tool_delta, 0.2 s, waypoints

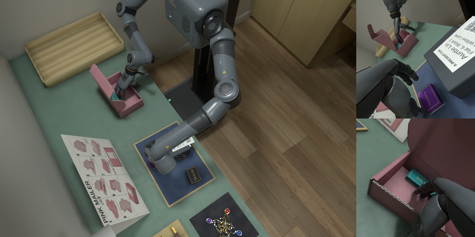R -273 1254 789, 8 99 6, -80 10 -59, 96, tips 17 -13 122, 29 105 124, 6 107 125, -18 107 121. L -119 1196 396, -13 99 -7, 47 0 -88, 66, tips 16 -6 124, 27 -88 125, 6 -88 125, -13 -40 67. Base. Camera 2063, -1 90 45, 100 1 0

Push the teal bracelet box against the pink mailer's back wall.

R499500500500500500500t500500500i500501499m500501499r500502500 L501499550500500500501t500500500i500500500m500500500r500500500 B500500500
